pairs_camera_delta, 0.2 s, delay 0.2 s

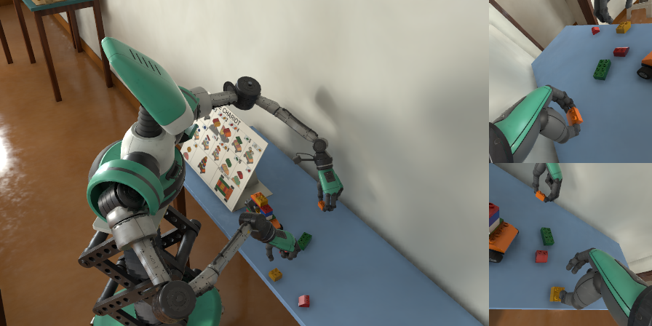R 116 298 1555, -3 79 62, 97 -13 21, 44, tips 15 17 124, 23 76 126, 6 76 125, -10 40 66, -21 39 59. L 292 152 1777, -2 77 63, -36 -60 72, 27, tips 15 -25 124, 23 -67 125, 6 -67 125, -10 -40 59, -21 -40 53. Base. Camera 1285, 3 -78 -63

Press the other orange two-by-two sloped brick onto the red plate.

R: position x=+0 y=+0 z=+0 thumb thumb_x=+0 thumb_y=+0 thumb_z=+0 index index_x=+0 index_y=+0 index_z=+0 middle middle_x=+0 middle_y=+0 middle_z=+0 ring ring_x=+0 ring_y=+0 ring_z=+0 little little_x=+0 little_y=+0 little_z=+0 | L: position x=-97 y=-18 z=-58 rotation rx=-1.4 ry=+28.1 rz=+23.3 grip=-14 thumb thumb_x=+2 thumb_y=-12 thumb_z=-2 index index_x=-1 index_y=+5 index_z=-1 middle middle_x=+0 middle_y=+6 middle_z=-2 ring ring_x=+0 ring_y=-1 ring_z=-1 little little_x=+0 little_y=-1 little_z=-2 | base forward=+0 left=+0 turn_left=+0.0
